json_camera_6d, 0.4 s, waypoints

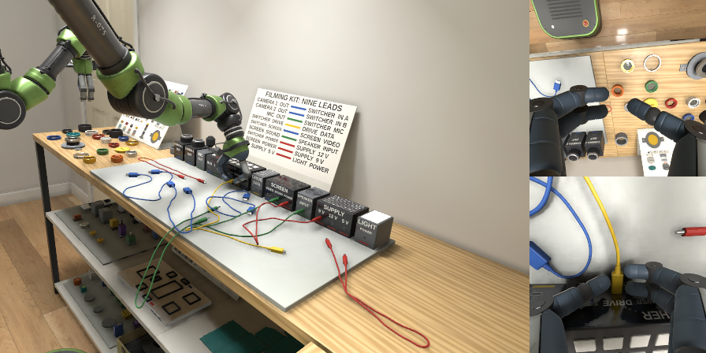R -105 18 1200, -15 92 37, -78 -34 53, 15, tips 0 -17 129, 12 15 131, -12 15 131. L -607 -257 1269, -8 94 32, -55 -31 77, 20, tips 0 19 130, 12 -18 131, -12 -18 131. Base. Camera 447, 7 -94 -33
{"right": {"position": [-0.105, 0.018, 1.200], "rotation": [-0.613, 0.211, -0.761, -0.776, -0.341, 0.531], "gripper": 0.015, "thumb": [0.000, -0.017, 0.129], "index": [0.012, 0.015, 0.131], "middle": [-0.012, 0.015, 0.131]}, "left": {"position": [-0.607, -0.257, 1.269], "rotation": [-0.830, 0.119, -0.545, -0.553, -0.310, 0.773], "gripper": 0.020, "thumb": [0.000, 0.019, 0.130], "index": [0.012, -0.018, 0.131], "middle": [-0.012, -0.018, 0.131]}, "base": [0.000, 0.000, 0.000]}

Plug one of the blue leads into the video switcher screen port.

{"right": {"position": [-0.108, 0.011, 1.195], "rotation": [-0.614, 0.210, -0.761, -0.776, -0.341, 0.531], "gripper": 0.020, "thumb": [0.000, -0.019, 0.130], "index": [0.012, 0.018, 0.131], "middle": [-0.012, 0.018, 0.131]}, "left": {"position": [-0.607, -0.257, 1.270], "rotation": [-0.830, 0.119, -0.545, -0.553, -0.310, 0.773], "gripper": 0.021, "thumb": [0.000, 0.020, 0.129], "index": [0.012, -0.018, 0.130], "middle": [-0.012, -0.018, 0.130]}, "base": [0.000, 0.000, 0.000]}
